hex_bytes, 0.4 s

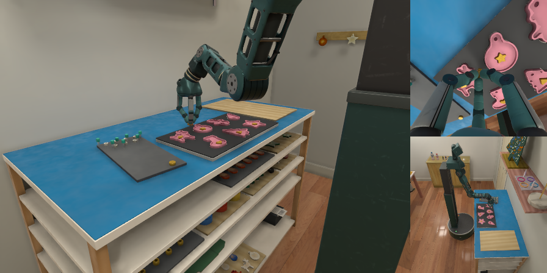R -59 265 918, 0 100 -1, 93 0 -36, 6, tips 0 -10 153, 10 6 154, -11 6 153. Base. Camera 1115, 0 34 94, 100 1 0

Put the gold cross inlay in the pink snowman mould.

CBDA888008097FAAC2FFF800800800800800800800800800800800800
